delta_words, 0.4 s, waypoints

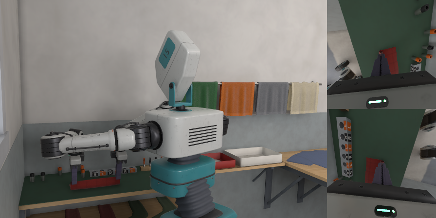R -227 556 1533, -10 96 26, 34 28 -90, 2. L -434 557 1452, -11 96 26, -34 -28 90, 2. Base. Camera 609, 0 13 99, 100 -2 0

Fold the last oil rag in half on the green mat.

R right 5 down 18 near 12 tipaway 2 tipleft 1 close 2 L right 4 down 18 near 11 tipaway 2 tipleft 1 close 2 B500500500
